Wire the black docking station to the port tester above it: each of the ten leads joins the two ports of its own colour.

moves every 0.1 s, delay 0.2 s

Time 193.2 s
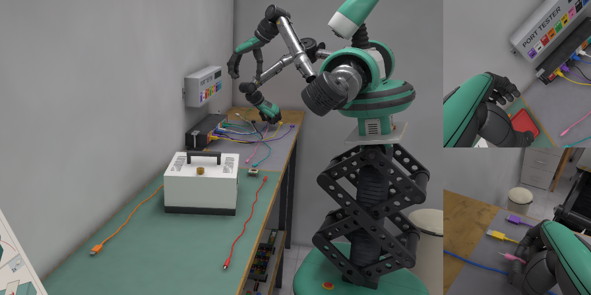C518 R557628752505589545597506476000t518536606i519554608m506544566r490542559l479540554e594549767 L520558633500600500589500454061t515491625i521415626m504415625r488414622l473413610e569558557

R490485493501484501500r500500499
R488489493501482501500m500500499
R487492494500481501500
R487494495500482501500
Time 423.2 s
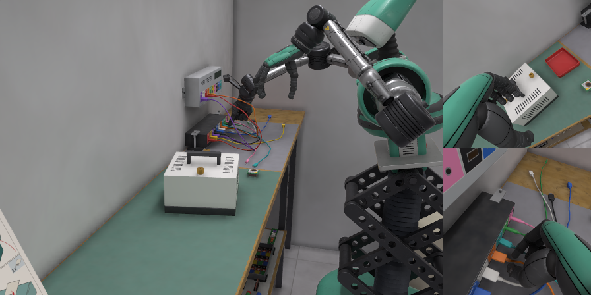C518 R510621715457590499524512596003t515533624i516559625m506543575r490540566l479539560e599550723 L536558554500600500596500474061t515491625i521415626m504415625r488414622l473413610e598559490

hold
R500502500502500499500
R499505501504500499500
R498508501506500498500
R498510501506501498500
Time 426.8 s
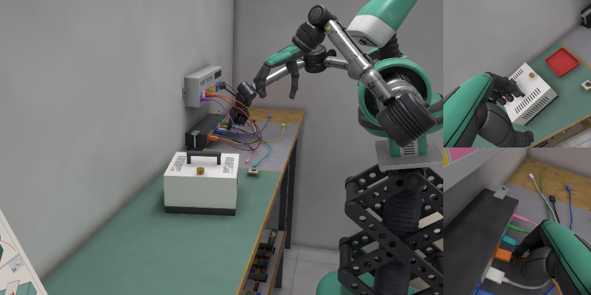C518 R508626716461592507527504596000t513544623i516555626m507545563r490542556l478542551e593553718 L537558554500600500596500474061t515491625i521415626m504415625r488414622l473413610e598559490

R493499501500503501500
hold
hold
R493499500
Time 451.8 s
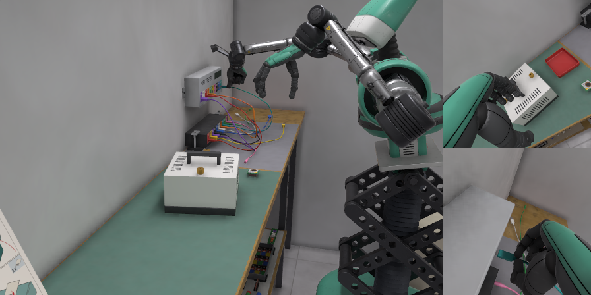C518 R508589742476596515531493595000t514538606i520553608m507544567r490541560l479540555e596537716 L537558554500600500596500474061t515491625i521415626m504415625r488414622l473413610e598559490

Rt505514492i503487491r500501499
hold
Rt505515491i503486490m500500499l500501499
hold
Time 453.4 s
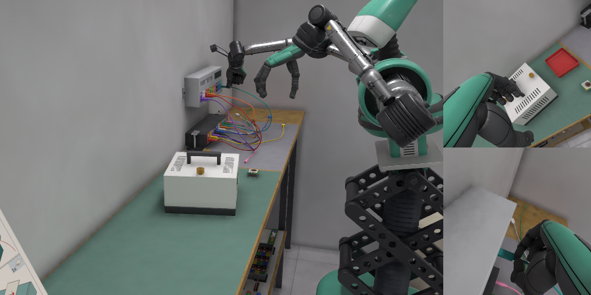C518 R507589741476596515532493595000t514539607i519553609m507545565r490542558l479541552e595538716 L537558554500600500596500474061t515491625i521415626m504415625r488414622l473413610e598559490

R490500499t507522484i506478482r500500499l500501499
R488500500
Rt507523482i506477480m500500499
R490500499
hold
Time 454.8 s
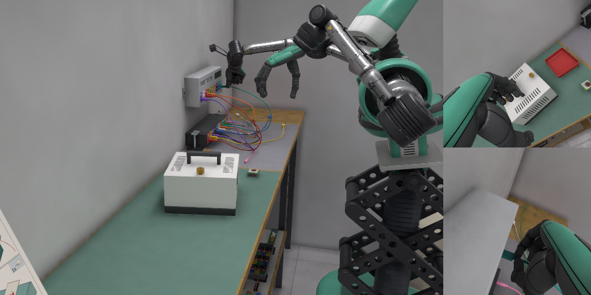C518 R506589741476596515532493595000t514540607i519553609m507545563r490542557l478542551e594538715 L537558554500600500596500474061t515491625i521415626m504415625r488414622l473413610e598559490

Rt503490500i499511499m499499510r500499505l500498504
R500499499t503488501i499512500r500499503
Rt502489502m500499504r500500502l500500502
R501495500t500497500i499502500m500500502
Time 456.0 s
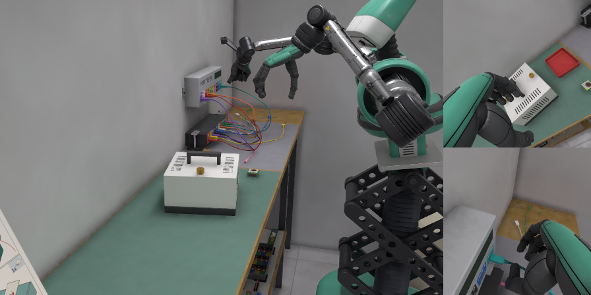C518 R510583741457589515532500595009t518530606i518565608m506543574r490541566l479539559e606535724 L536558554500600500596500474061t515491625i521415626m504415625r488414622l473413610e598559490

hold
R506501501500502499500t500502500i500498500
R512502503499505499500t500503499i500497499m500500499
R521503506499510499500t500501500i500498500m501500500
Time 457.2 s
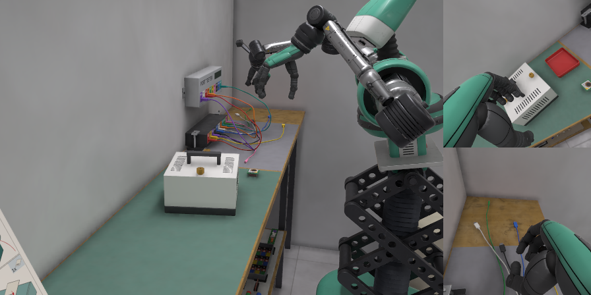C518 R536588747469591528568500574006t518532606i518562608m506543574r490540566l479539560e616536730 L536558554500600500596500474061t515491625i521415626m504415625r488414622l473413610e598559490

R527520506497518498500
R524522504497518498500
R523524504497518498500
R520526503496518498500
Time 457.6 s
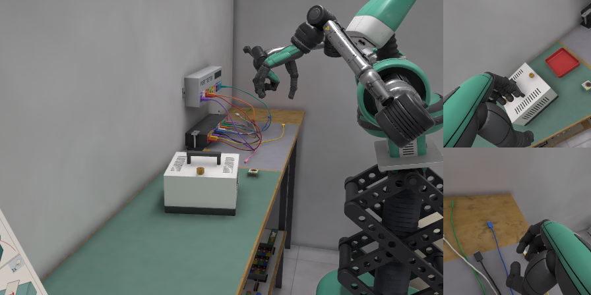C518 R548596750480593531585500553006t518532606i518562608m506543574r490541566l479539560e618540733 L536558554500600500596500474061t515491625i521415626m504415625r488414622l473413610e598559490

R519528503496519498500
R517530501496519499500
R515531501496518499500
R514532501496517499500
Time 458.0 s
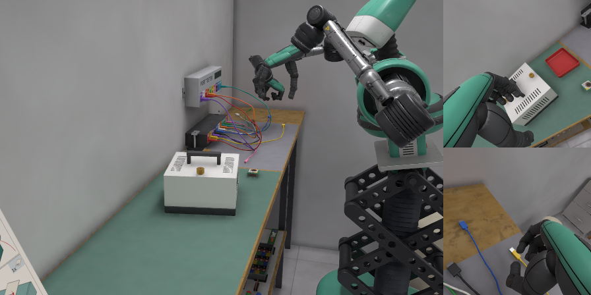C518 R557608751491595531596500529006t518532606i518562608m506543574r490541566l479539560e617545734 L536558554500600500596500474061t515491625i521415626m504415625r488414622l473413610e598559490

R514532501496517499500e496511500
R514531500496517500500
R513529500496516501500
R510522500496512501500
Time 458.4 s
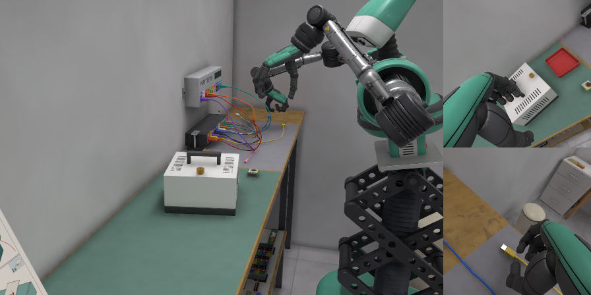C518 R563621752499596527600500504006t518532606i518562608m506543574r490541566l479539560e616551734 L536558554500600500596500474061t515491625i521415626m504415625r488414622l473413610e598559490

R506513501498508500500
R502506500499504500500
hold
hold
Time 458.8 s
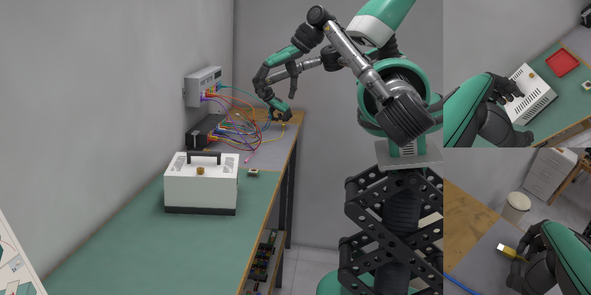C518 R567629752503597523599500488006t518532606i518562608m506543574r490541566l479539560e616554734 L536558554500600500596500474061t515491625i521415626m504415625r488414622l473413610e598559490

hold
R504502497499498500500
R508506494t500503499i500497499m500500499r500500499l500500499
R510511494499498500500t500501500i499500500m500500501r500499500
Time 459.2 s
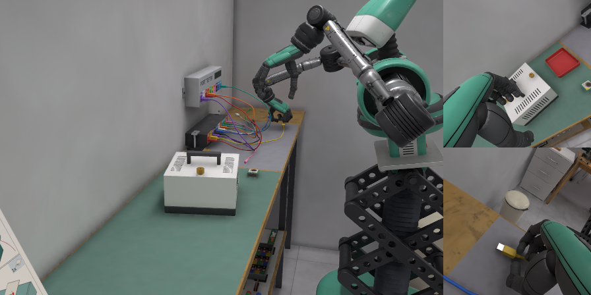C518 R567630751503597522599500488006t518532606i518562608m506543574r490541566l479539560e617554735 L536558554500600500596500474061t515491625i521415626m504415625r488414622l473413610e598559490

R509513495499498500500t500502499i500498499m500500499r500500499
R505513497t500499500i500500501m500500501r499500500
R502510499
Rt500499501r500500501
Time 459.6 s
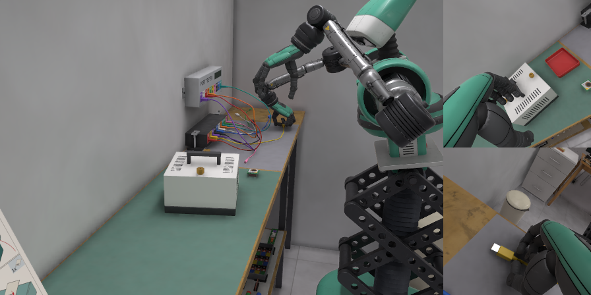C518 R571635749502598521600500491003t518534606i518561607m506543574r490540566l479539559e619555736 L536558554500600500596500474061t515491625i521415626m504415625r488414622l473413610e598559490

R500502500
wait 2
Rt500504500i500495500
R500501501
Rt500504500
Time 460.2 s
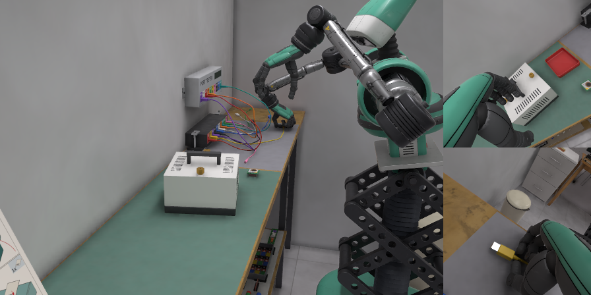C518 R571636749502598521600500491003t518533606i518560608m506543574r490540566l479539559e619556736 L536558554500600500596500474061t515491625i521415626m504415625r488414622l473413610e598559490

Ri501496500
Ri501496501
Rt500502500i501496500
Rt500499500i500499500r500500499
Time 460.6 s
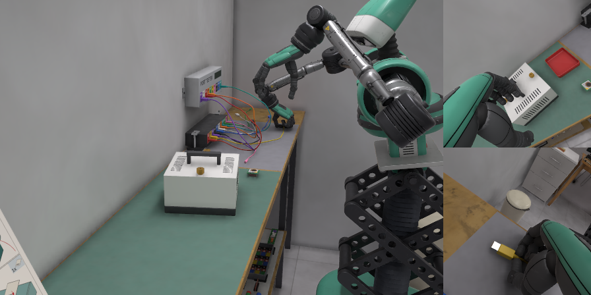C518 R571636749502598521600500491000t518537606i519555608m506543574r490540566l479539559e619556736 L536558554500600500596500474061t515491625i521415626m504415625r488414622l473413610e598559490

Rt500503498i500496498m500500498r500500498l500500499
Rt500505497i500494497m500500497r500500497l501500497
Rm500500497r500500497
R500498500i501495498m500500497r500500497
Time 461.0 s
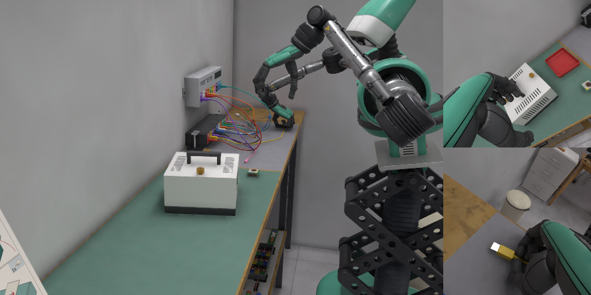C518 R571636749502598521600500491000t518537606i519553607m506543573r490540565l479539558e619556736 L536558554500600500596500474061t515491625i521415626m504415625r488414622l473413610e598559490

R500494500m500500497r500500497l501500498
R499491500i501496498m500500497r500500497l500500498
R500489500t500503499i500498499m500500497r500500497l500500498
R500489500t500502499m500500497r500501498l500501498
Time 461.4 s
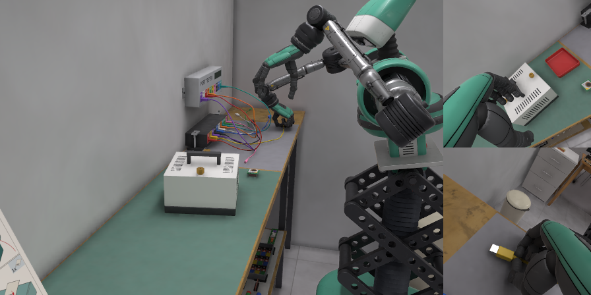C518 R571634749502598521600500491000t518537606i519553608m506543569r490540561l479539555e619555736 L536558554500600500596500474061t515491625i521415626m504415625r488414622l473413610e598559490

R500491500m500501498l500501499
R500495500l500501500
Rm500500501
hold
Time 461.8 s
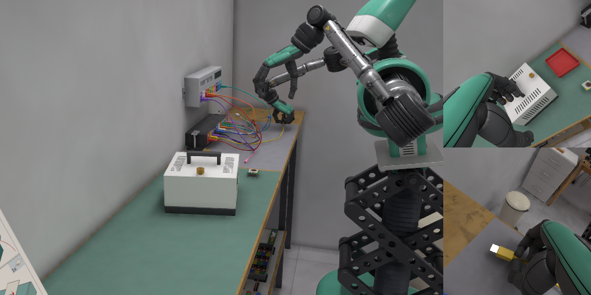C518 R571631749502598521600500491000t518537606i519553608m507544566r491541559l479540553e620554736 L536558554500600500596500474061t515491625i521415626m504415625r488414622l473413610e598559490

hold
R500498495502498500500t501505498i501496498r499501500
R500497489504496499500m500501498r499501499l500501499
R500494480508492498500i501495497m500500497r499501498l500501498
R500492474510488498500e494492497
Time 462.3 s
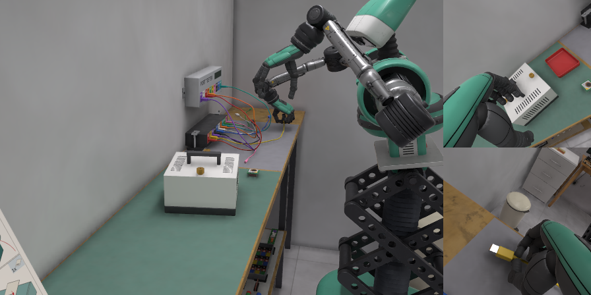C518 R571630747502597524600500493000t518537606i519553608m507544567r490542559l479541554e620554736 L536558554500600499596500474061t515491625i521415626m504415625r488414622l473413610e598559490

R499491471510485498500t500505498m500501497r500501498e493490496
R499492471508484498500t500506497i501494497r500501498l500500499
R498493471507482499500t500507496i501493496
R498495473505482500500t501508496i502492496
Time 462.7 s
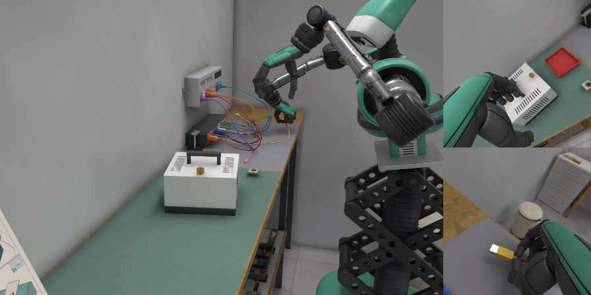C518 R570626736498593537599497513000t518537606i519553608m507545563r490542557l478541552e617551735 L536558554500600500596500474061t515491625i521415626m504415625r488414622l473413610e598559490

R497495476503483500500t501509495i502491495
R497495479502484501500t501511495i502491494
R496494479501483501500t501510496i500491495
R495493478501482501500t501506498i501495497
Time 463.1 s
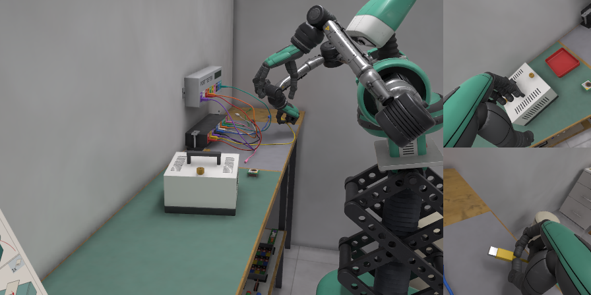C518 R568624726488591540593496538000t517538606i519552608m507545563r490543556l478541551e615549733 L536558554500600500596500474061t515491625i521415626m504415625r488414622l473413610e598559490

R494491477502482501500t501505498
R494489477502482501500
R492487477502481502500e493489494
R491486477502481503500e493487493
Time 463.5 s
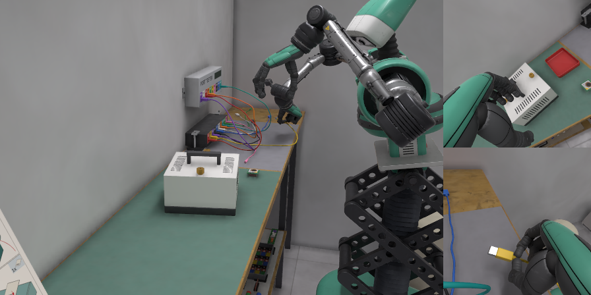C518 R565621716476589538580496560000t517538606i519553608m507545563r490543556l478541551e613546732 L536558554500600500596500474061t515491625i521415626m504415625r488414622l473413610e598559490

R491485480503483503500
R490483482503485503500
R486481483502485503500
R480477484501484502500
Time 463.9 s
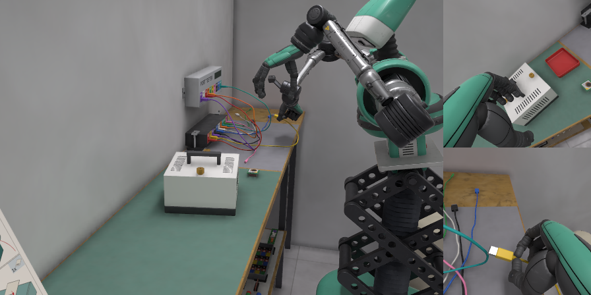C518 R561614707463587534562496578000t517538606i519553608m507545563r490543556l478541551e610542729 L536558554500600500596500474061t515491625i521415626m504415625r488414622l473413610e598559490

R472473487501484501500
R465470491500485501500
R464472496499489500500
R467476501499492499500
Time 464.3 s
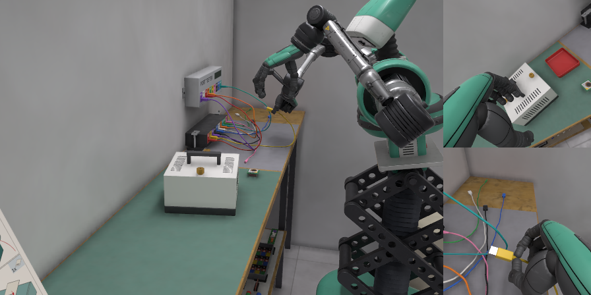C518 R549603702455585525543496590000t517538606i519553608m507545563r490543556l478541551e609536727 L536558554500600500596500474061t515491625i521415626m504415625r488414622l473413610e598559490

R468479504499493498500t501507497i501493496
R467480505499494498500t501508496i501492495
R462480506499495497500t501507497i501493496e490490488
R457480507499495496500t501508496
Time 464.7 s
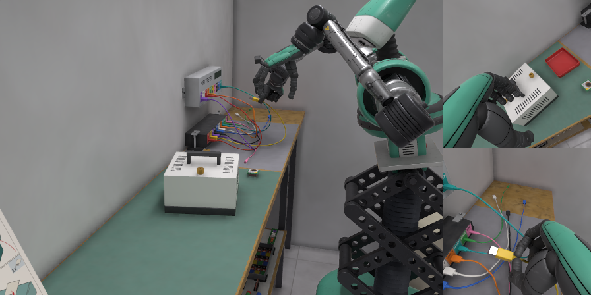C518 R535594703455587519534497594000t517538606i519553608m507545563r490543556l478541551e607533724 L536558554500600499596500474061t515491625i521415626m504415625r488414622l473413610e598559490

R454483508499496495500t502509496i502491495
R455490509499498494500t502510495i502490494
R458496510498499493500t502511494i502489493
R463501509498499493500
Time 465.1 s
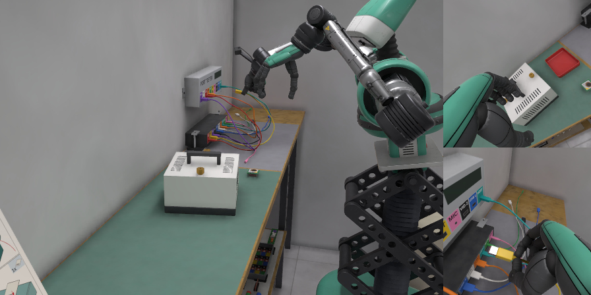C518 R517588706462591515528496596000t517538606i519553608m507545563r490543556l478541551e599531717 L536558554500600499596500474061t515491625i521415626m504415625r488414622l473413610e598559490

R473504507499500494500t502512494
R483504504499500495500
R492503502
R498501501t501508496i501492495
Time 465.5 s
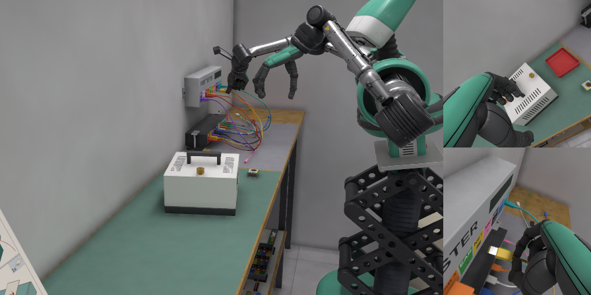C518 R505589709471595513528496596000t518538607i520552608m507545563r490543556l478541551e591534709 L536558554500600499596500474061t515491625i521415626m504415625r488414622l473413610e598559490

Rt501505497i500494496l500501499
hold
Ri496495497
Rt501506497
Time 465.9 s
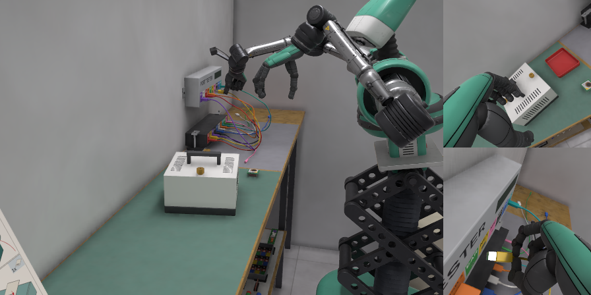C518 R505590709471595512527496596000t517538607i521552608m507545563r490543556l478542551e590535709 L536558554500600500596500474061t515491625i521415626m504415625r488414622l473413610e598559490

hold
hold
hold
hold
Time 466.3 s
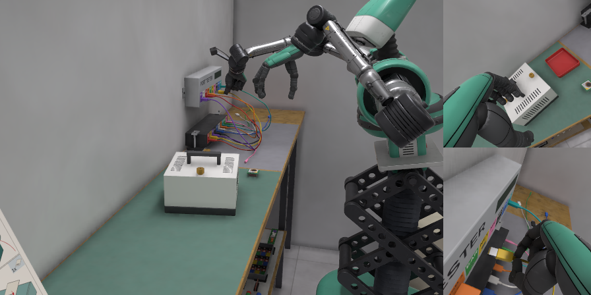C518 R505590709471595512528496596000t516538606i519552609m507545563r490543556l478542550e590535709 L536558554500600500596500474061t515491625i521415626m504415625r488414622l473413610e598559490

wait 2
R498499501498503499500
R496499502496506498500
R495500502494507498500
R495500502494507499500
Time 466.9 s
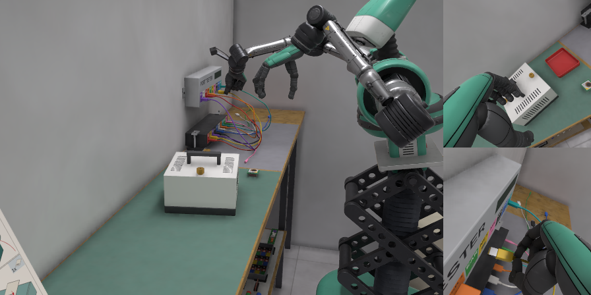C518 R504589709472595512530497595000t516538606i519552609m507545563r490543556l478542550e589535707 L536558554500600500596500474061t515491625i521415626m504415625r488414622l473413610e598559490

hold
R500499500499502500500
R501500500
hold
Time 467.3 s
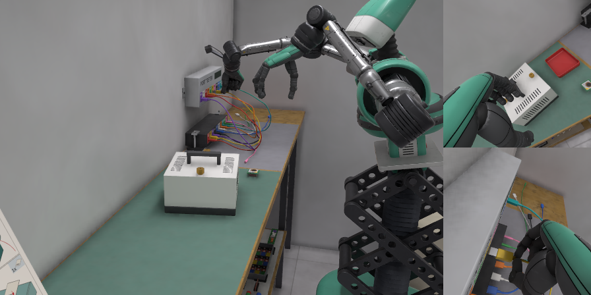C518 R503590710475596508537503593000t516538606i519552609m507545563r490543556l478542550e587537705 L536558554500600500596500474061t515491625i521415626m504415625r488414622l473413610e598559490

Rt502507497i502493496l501499501
R498499500499500500500t502511494i502490493m500500501r500500501
R495499500498500500500t502513493i502489492
R494499500498499501500
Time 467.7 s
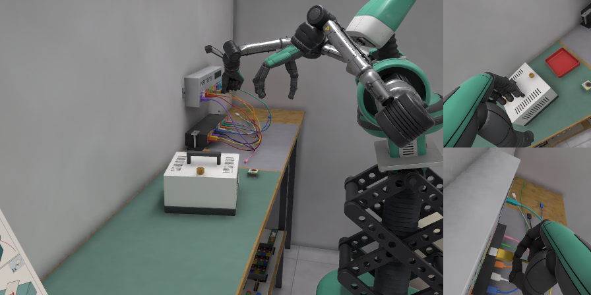C518 R503590710475596507538503592000t517538607i520552609m507545563r490543556l478542551e587537705 L536558554500600500596500474061t515491625i521415626m504415625r488414622l473413610e598559490

R493499501498498501500t502513493i501488492m500500499r500501499
R491499502498498501500t503515491i502485490
R490500502499497501500t504518489i503483488
R488499502t505520487i504482486
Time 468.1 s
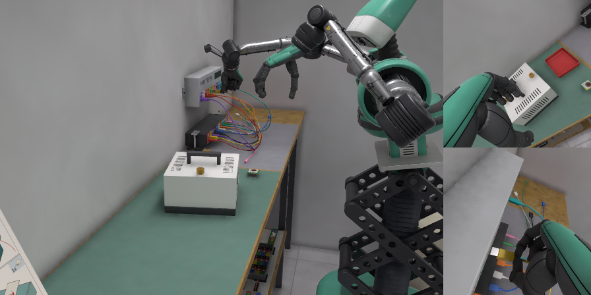C518 R502589710474597504537506593000t515539606i520552608m507545563r490543556l478541551e586537704 L537558554500600500596500474061t515491625i521415626m504415625r488414622l473413610e598559490

R486498502500498501500t506522485i505480484
R484498502500498501500t507523482i506477481
R483498504500498501500
R483498504t507523482
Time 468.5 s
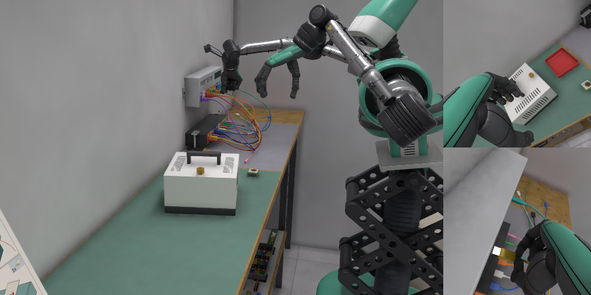C518 R501590709474597503534507594000t514540606i519553609m507545563r490543556l478541551e586538704 L538557554500600500596500473061t515491625i521415626m504415625r488414622l473413610e598559490

R483497504
hold
hold
hold
